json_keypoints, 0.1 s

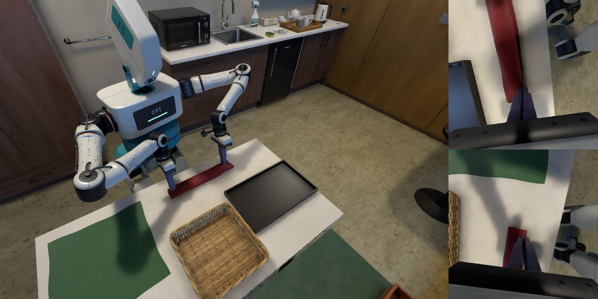R 318 -89 804, 24 -5 -97, -95 20 -24, 6. L 372 207 804, 23 -5 -97, -95 20 -24, 2. Base. Camera 912 -386 1651, -49 54 -69, 72 69 3
{"right": {"points": [288.9, -82.9, 920.3, 330.0, -91.5, 807.1, 305.1, -86.3, 800.7]}, "left": {"points": [344.7, 212.7, 920.3, 361.7, 208.7, 801.0, 382.8, 204.3, 806.2]}, "base": [0.0, 0.0, 0.000]}

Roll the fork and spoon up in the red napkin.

{"right": {"points": [288.9, -83.0, 920.3, 336.6, -93.1, 808.9, 298.5, -85.0, 799.0]}, "left": {"points": [344.7, 212.5, 920.3, 353.2, 210.3, 798.9, 391.4, 202.4, 808.4]}}
